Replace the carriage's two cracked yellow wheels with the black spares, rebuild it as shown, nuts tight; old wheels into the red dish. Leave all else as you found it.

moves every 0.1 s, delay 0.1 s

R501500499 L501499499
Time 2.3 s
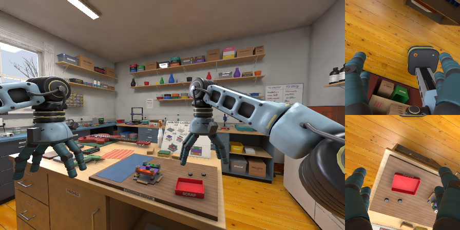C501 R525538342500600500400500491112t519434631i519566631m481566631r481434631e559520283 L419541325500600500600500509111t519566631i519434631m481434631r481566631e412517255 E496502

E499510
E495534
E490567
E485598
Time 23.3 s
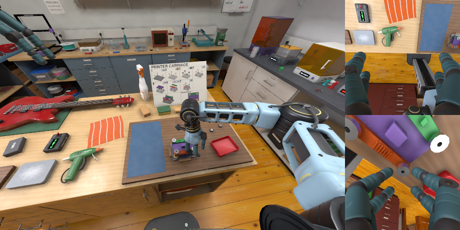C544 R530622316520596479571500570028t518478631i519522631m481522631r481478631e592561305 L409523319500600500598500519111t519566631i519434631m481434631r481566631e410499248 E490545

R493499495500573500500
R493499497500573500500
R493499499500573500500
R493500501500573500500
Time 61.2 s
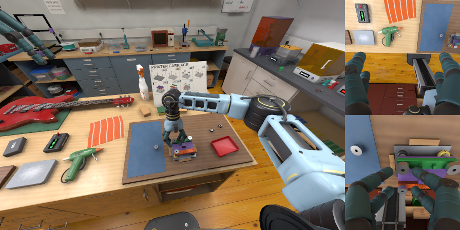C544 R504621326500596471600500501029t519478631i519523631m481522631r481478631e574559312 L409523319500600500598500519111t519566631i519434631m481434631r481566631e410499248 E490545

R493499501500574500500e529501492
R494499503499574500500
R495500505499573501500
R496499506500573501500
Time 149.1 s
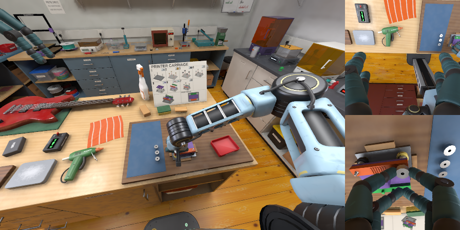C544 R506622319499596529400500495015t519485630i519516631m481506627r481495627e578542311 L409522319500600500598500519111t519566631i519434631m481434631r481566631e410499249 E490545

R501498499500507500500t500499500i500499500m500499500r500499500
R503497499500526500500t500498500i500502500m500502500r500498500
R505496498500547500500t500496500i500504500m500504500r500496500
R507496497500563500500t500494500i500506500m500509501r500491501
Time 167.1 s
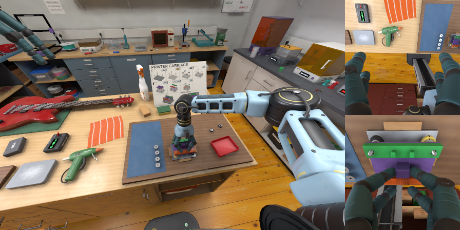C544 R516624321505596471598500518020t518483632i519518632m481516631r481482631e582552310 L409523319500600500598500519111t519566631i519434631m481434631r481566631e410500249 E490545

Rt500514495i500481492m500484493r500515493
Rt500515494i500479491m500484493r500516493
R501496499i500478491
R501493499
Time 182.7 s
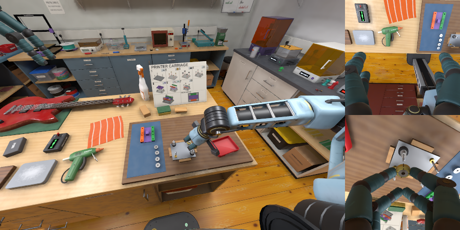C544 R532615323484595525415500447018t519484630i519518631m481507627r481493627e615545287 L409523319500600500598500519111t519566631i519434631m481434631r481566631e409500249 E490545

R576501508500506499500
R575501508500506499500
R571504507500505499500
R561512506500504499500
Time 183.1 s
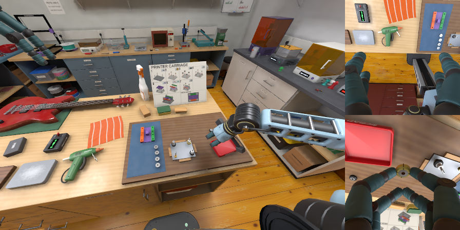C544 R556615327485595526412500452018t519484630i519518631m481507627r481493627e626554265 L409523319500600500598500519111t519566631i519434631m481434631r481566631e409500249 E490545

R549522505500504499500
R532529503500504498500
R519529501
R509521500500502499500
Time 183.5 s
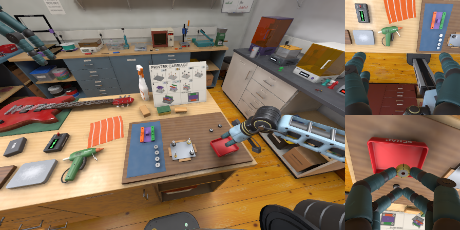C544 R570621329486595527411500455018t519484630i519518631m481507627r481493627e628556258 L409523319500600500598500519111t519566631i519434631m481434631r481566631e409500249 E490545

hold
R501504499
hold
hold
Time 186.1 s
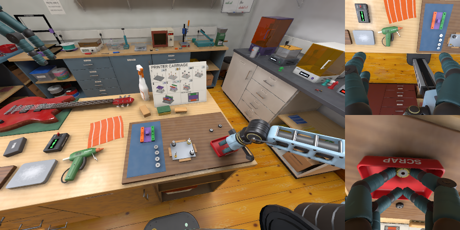C544 R571635328488596527409500459021t519482631i519520631m481508628r481493628e627556261 L409523319500600500598500519111t519566631i519434631m481434631r481566631e409500249 E490545

R497473505500499500500t500490500i500510500m500514502r500486502
R494476513500497500500t500486500i500515500m500521503r500479503
R489483526500495500500i500510500m500519503r500481503
R484489540500493500500t500494500m500513502r500487502
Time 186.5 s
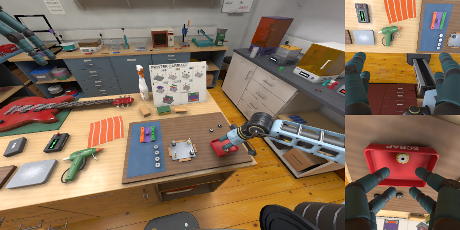C544 R570627331488596526410500457044t519471631i519530631m481523630r481478630e627556261 L409523319500600500598500519111t519566631i519434631m481434631r481566631e409500249 E490545

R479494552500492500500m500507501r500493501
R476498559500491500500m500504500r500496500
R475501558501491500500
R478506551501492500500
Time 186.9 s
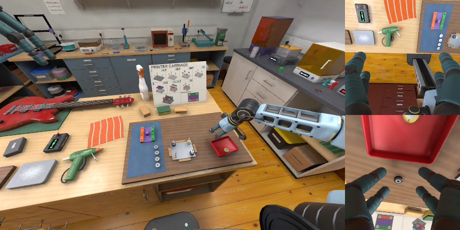C544 R562626350485596524415500448050t519467631i519533631m481532631r481468631e619551281 L409523319500600500598500519111t519566631i519434631m481434631r481566631e409500249 E490545

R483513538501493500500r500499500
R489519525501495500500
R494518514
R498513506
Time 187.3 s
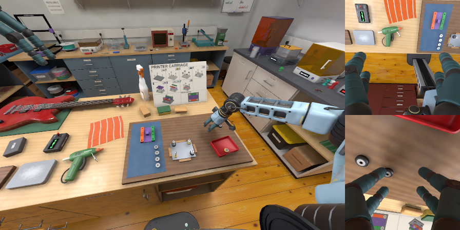C544 R558630360484596523418500443050t519467631i519533631m481533631r481467631e613551290 L409523319500600500598500519111t519566631i519434631m481434631r481566631e409500248 E490545

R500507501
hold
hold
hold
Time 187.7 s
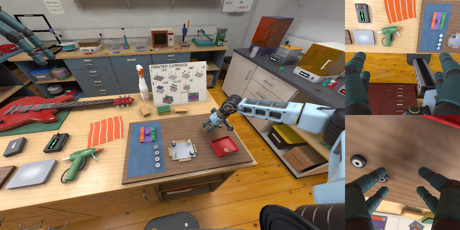C544 R558633361483596523418500442050t519467631i519533631m481533631r481467631e611553292 L409523319500600500598500519111t519566631i519434631m481434631r481566631e409500248 E490545

R501492502501499500500
R503485508
R506484519e493495507
R509489528501500501500e487496514
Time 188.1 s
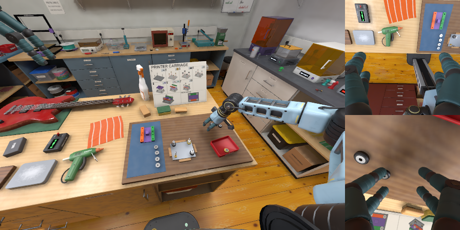C544 R558630364483596524419500442050t519467631i519533631m481533631r481467631e610552292 L409523319500600500598500519111t519566631i519434631m481434631r481566631e409500249 E490545

R509501530
R508510525
R505513516
R502510507
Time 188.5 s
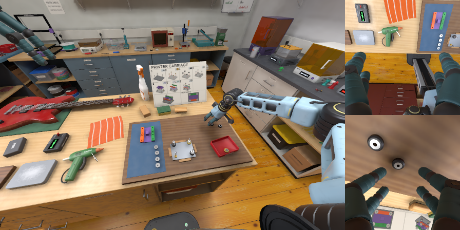C544 R561632372482595524419500441050t519467631i519533631m481533631r481467631e606552296 L409523319500600500598500519111t519566631i519434631m481434631r481566631e409500248 E490545

hold
hold
R500500499
hold
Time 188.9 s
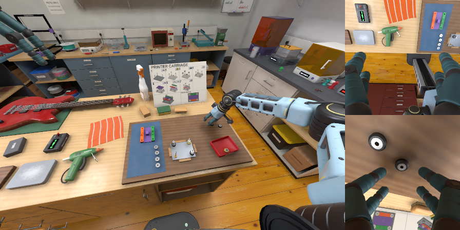C544 R561633373482595524419500442050t519467631i519533631m481533631r481467631e605553297 L409523319500600500598500519111t519566631i519434631m481434631r481566631e409500248 E490545

hold
R500506499500500499500t500512500i500488500m500488500r500512500
R500511499499500499500
R500511499t500512500i500488500m500488500r500512500
R501507499t500505500i500494500m500494500r500506500
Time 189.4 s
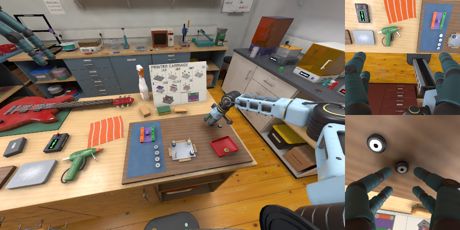C544 R561636373483596524419500442027t519479631i519522631m481522631r481478631e604554298 L409523319500600500598500519111t519566631i519434631m481434631r481566631e409500248 E490545

Rt500504499i500494498m500494498r500506498
Rt500507498i500488497m500489497r500511497
R500501499t500509497i500486495m500487495r500513495
R500501499m500490497r500510497
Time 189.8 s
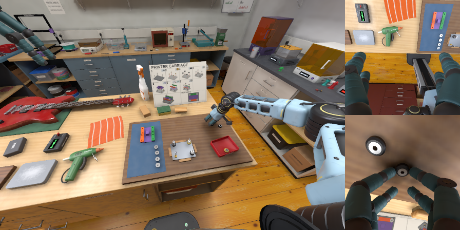C544 R561637373483596524419500442019t519482630i519518630m481514629r481486629e604554298 L409523319500600500598500519111t519566631i519434631m481434631r481566631e409500248 E490545

Rt500509497i500489496
Rt500508498
hold
R500500499
R500497499
R499491499
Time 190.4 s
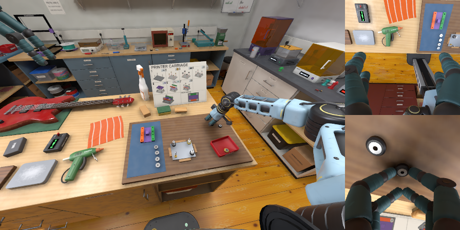C544 R561637374483596524419500442018t519483630i519517630m481507627r481493627e604554298 L409523319500600500598500519111t519566631i519434631m481434631r481566631e409500249 E490545

R499479498t500507498i500491497m500501500r500499500
R498466497t500504499i500495499m500505502r500495502
R494452493t500503499i500496499m500506502r500494502
R487444488t500504499i500494499m500503502r500497502
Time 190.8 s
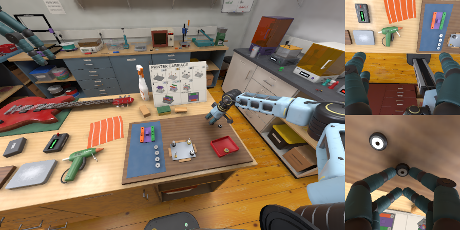C544 R561630373483596524419500442019t519483631i519518631m481510628r481490628e606551296 L409523319500600500598500519111t519566631i519434631m481434631r481566631e409500248 E490545

R476450478t500505499i500492498m500499500r500501500
R464462469t500506498i500490497m500497499r500503499
R454478459t500507497i500489496m500496498r500504498e501486497
R446489452t500508497i500488496m500496498r500504498e496488502
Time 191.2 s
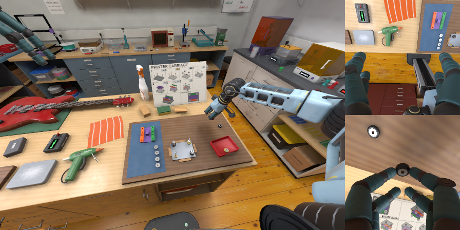C544 R555616368483596524419500442019t519483631i519518631m481511629r481490629e609547294 L409523319500600500598500519111t519566631i519434631m481434631r481566631e409500248 E490545

R442496448i500487496r500504499
R440499445i500487495
R439500445
R439500445
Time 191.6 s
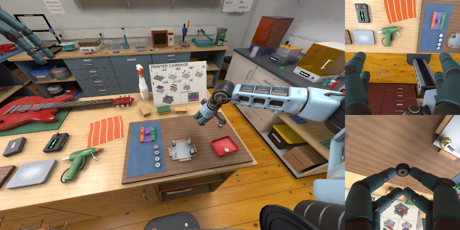C544 R537612352484596524419501442018t519483630i519518631m481508627r481493627e607543295 L409523319500600500598500519111t519566631i519434631m481434631r481566631e410499249 E490545

R439500445
R440500446
R445502449e461491524
R451504455
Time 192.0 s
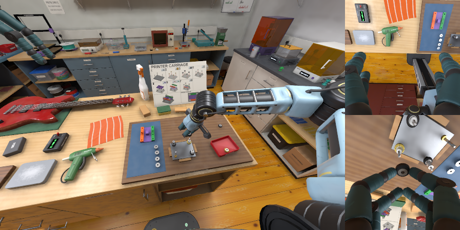C544 R515612332484596524419501442018t519483630i519518631m481508627r481493628e595541303 L409523319500600500598500519111t519566631i519434631m481434631r481566631e410499249 E490545

R463508465
R474512474
R486513485
R494511492t500506498i500489496m500500501r500499500
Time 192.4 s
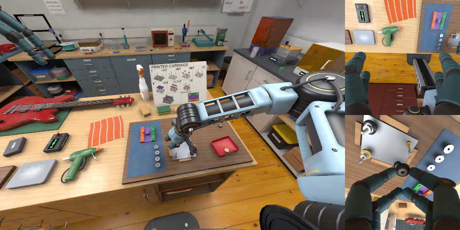C544 R504616321484596524419501442018t519483630i519518631m481508627r481493628e585541308 L409523319500600500598500519111t519566631i519434631m481434631r481566631e410500249 E490545

Rt500503500i500493498m500504502r500495502
Rt500502500i500495498m500505502r500494502
hold
R500500499t500504499
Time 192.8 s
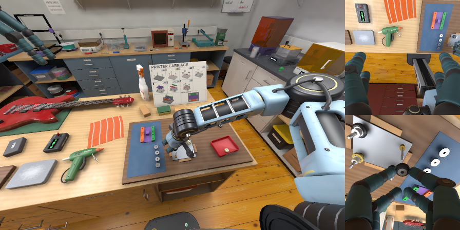C544 R502618320483596524419500442020t519482631i519518631m481510629r481490629e584542308 L409523319500600500598500519111t519566631i519434631m481434631r481566631e410500249 E490545

Ri500495499
hold
hold
hold
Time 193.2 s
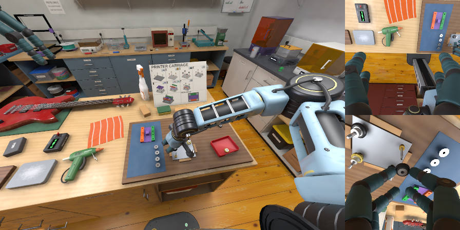C544 R502618320483596524419500442020t519482631i519518631m481513629r481488629e584542309 L409523319500600500598500519111t519566631i519434631m481434631r481566631e410500249 E490545

R502500499
hold
hold
hold
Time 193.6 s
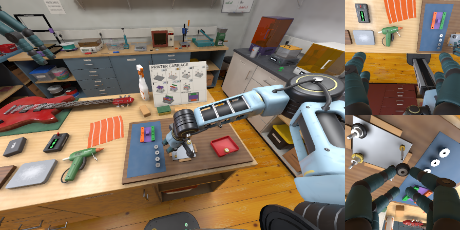C544 R503618320483596524419500442020t519483631i519518631m481513629r481488629e585542308 L409523319500600500598500519111t519566631i519434631m481434631r481566631e410500249 E490545

hold
R503502496t500506497i500490496m500496498r500504498
R505504494t500507498i500488496m500495498r500505498
R505507494t500508498i500487496m500494498r500506498
R503508496
R501508498
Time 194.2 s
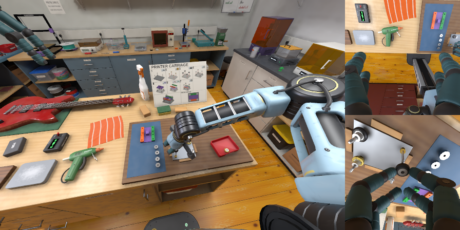C544 R504620319483596524419500442019t519483631i519518631m481508627r481492628e586543308 L409523319500600500598500519111t519566631i519434631m481434631r481566631e410500249 E490545

R500507499
R500508499
R501509499
R501513499
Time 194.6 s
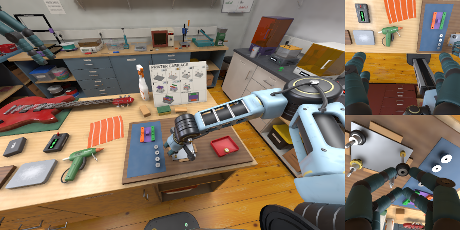C544 R504622319483596524419500442018t519483631i519518631m481507627r481493628e585544309 L409523319500600500598500519111t519566631i519434631m481434631r481566631e410500249 E490545

R501517499
R501520499
R501521499e494508503
R501518499
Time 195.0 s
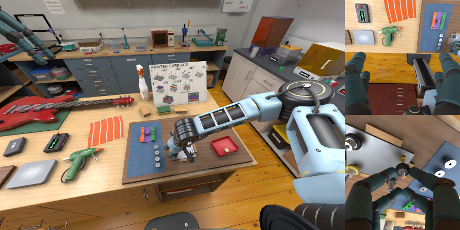C544 R504627319483596523419500442018t519483631i519518631m481507627r481493628e584547309 L409523319500600500598500519111t519566631i519434631m481434631r481566631e410500249 E490545

R500513499
R501508499
hold
R501501499
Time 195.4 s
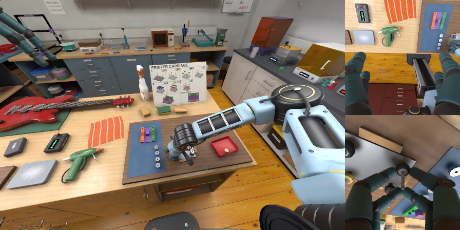C544 R504633319483596524419500442018t519483631i519518631m481507627r481493628e583549310 L409524319500600500598500519111t519566631i519434631m481434631r481566631e409500248 E490545

Rt500509496i499484494m500496498r500504498
Rt500511495i499482492m500494497r500506497
Rt500512495i499479491m500492496r500508496
Rt500506498i500489496m500496498r500504498
R501499499t500500501i500501500m500501500r500499500
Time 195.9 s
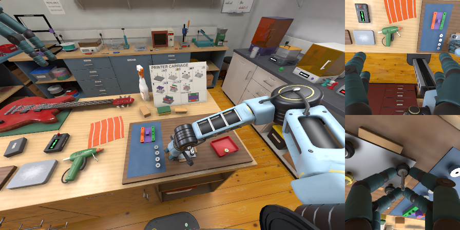C544 R504633319483596524419500442018t519484630i519518631m481506627r481494627e583549310 L409524319500600500598500519111t519566631i519434631m481434631r481566631e409500248 E490545

R501494499t500498501i500503501m500503501r500497501
R501487499t500496500i500504500m500505501r500495501
R500476500t500494500i500506500m500510502r500490502
R500464499i500504500m500511503r500488503
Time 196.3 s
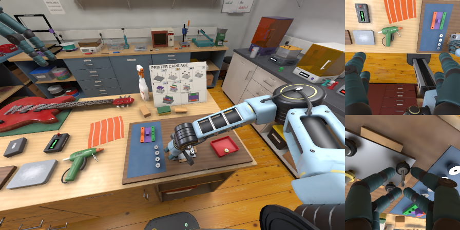C544 R504630319483596524419500442027t519479631i519522631m481512628r481489628e584548309 L409524319500600500598500519111t519566631i519434631m481434631r481566631e409500248 E490545

R499461502i500502500m500510502r500490502
R499465509m500507502r500493502
R497476520500499500500m500505501r500495501e500488498
R495487532500498500500e494495501
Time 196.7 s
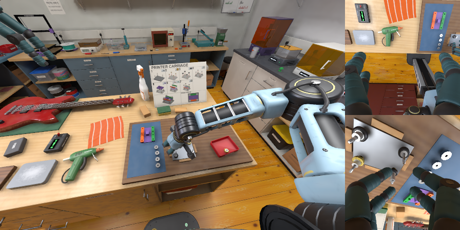C544 R503618322483596524419500441032t519476631i519524631m481521631r481478631e586543308 L409524319500600500598500519111t519566631i519434631m481434631r481566631e409500249 E490545

R494499536e492500503
R494510532501498500500
R496520522
R498529511
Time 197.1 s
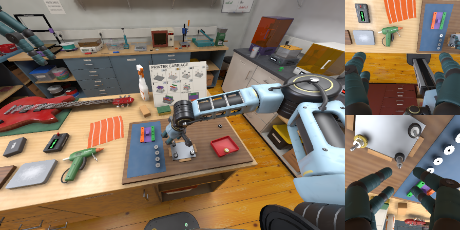C544 R501620332483596523420500440032t519476631i519524631m481523631r481477631e583543309 L409523319500600500598500519111t519566631i519434631m481434631r481566631e410500248 E490545

R500528504
R501519500
hold
hold
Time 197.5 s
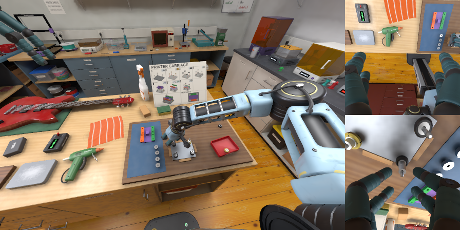C544 R501627333483596524420501440032t519476631i519524631m481523631r481477631e581547310 L409523319500600500598500519111t519566631i519434631m481434631r481566631e410500248 E490545

hold
hold
R501500500499501501500t500506500i500494500m500495500r500506500
R501500500499503501500t500512500i500488500m500489500r500512500
Rt500512500i500488500m500489500r500512500
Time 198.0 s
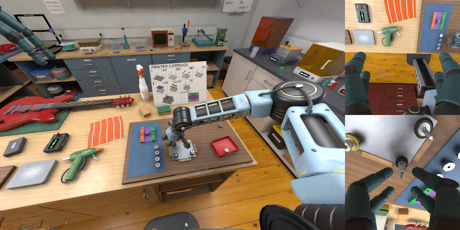C544 R501627334482596523420500440021t519482631i519519631m481519631r481482631e582547310 L409523319500600500598500519111t519566631i519434631m481434631r481566631e410500248 E490545

Rt500503499i500495499m500496499r500504499
Rt500506498i500490497m500491497r500509497
Rt500509496i500486494m500487495r500513495
hold
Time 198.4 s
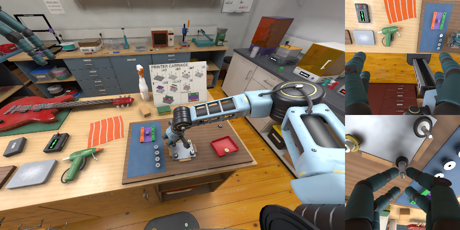C544 R501627334483596523419499442008t519488630i519512631m481510629r481490629e582547310 L409523319500600500598500519111t519566631i519434631m481434631r481566631e410500248 E490545

hold
hold
R500497499
R500486499r500506497
R501472498
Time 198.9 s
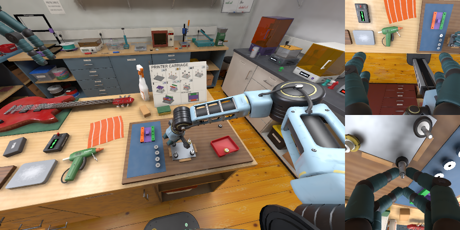C544 R501627334483596523419499442007t519489630i519512630m481506628r481494629e582547310 L409523319500600500598500519111t519566631i519434631m481434631r481566631e410500248 E490545

R502463492e507480495
R503462485
R504472472
R506485463
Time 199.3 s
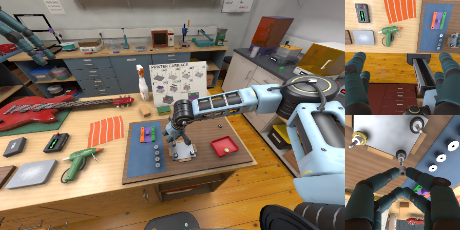C544 R502616331482596524419499442007t519489630i519512630m481506628r481494629e585541308 L409523319500600500598500519111t519566631i519434631m481434631r481566631e410500248 E490545

R506499464
R505509471
R503513481
R502511490
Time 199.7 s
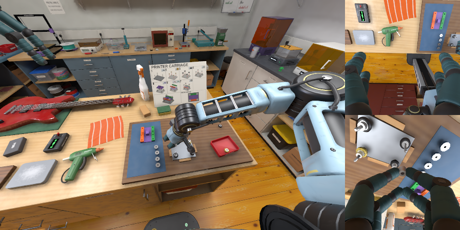C544 R503615321482595524419500442007t519489630i519512630m481506628r481494629e586540308 L409523319500600500598500519111t519566631i519434631m481434631r481566631e410500249 E490545

R501507496
hold
hold
hold
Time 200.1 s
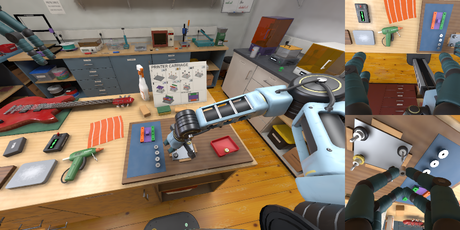C544 R504618319483596523419499442007t519489630i519512630m481506628r481494629e586542308 L409523319500600500598500519111t519566631i519434631m481434631r481566631e410500249 E490545

R501504497t500509496i500485493m500491496r500508496
R502508496501500499500t500514493i500478488m500484491r500516491
R502510496t500515493i500476487m500483490r500517490
R501510497
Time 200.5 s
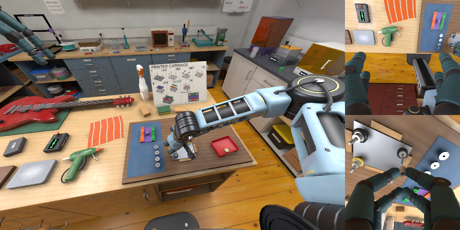C544 R504619319483596524419500442006t519489630i519511630m481506628r481495628e586542308 L409523319500600500598500519111t519566631i519434631m481434631r481566631e410500249 E490545

R501508498
R501507499
R501506499
R501507499
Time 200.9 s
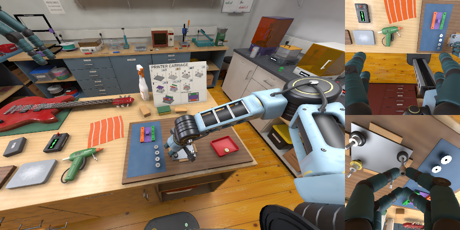C544 R504622318483596524419501442006t519490630i519511630m481505628r481495628e585544309 L409523319500600500598500519111t519566631i519434631m481434631r481566631e410500249 E490545

R501510499
R501513499e496504502
R500515499
R500515499
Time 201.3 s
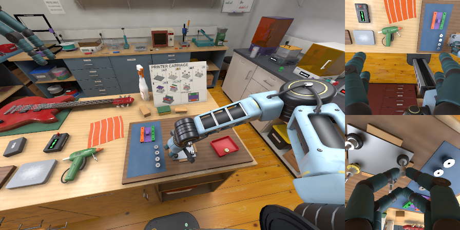C544 R504627318483596524419501442006t518490630i519511630m481505628r481495628e584546309 L409523319500600500598500519111t519566631i519434631m481434631r481566631e410500248 E490545

R501513499
R501510499
R501506499
hold
